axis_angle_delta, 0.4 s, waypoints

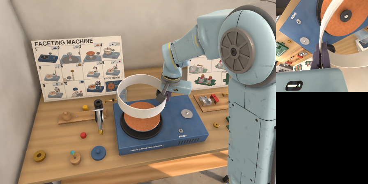R 130 -397 201, 1 0 -100, 91 -41 1, 3. Base. Camera 344 29 690, -16 -69 -71, -98 19 4

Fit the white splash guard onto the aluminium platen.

position: -0.2 2.1 -5.4; rotation: 0.00 0.00 1.00 9.2; gripper: 0.0
base: -0.1 0.0 0.0
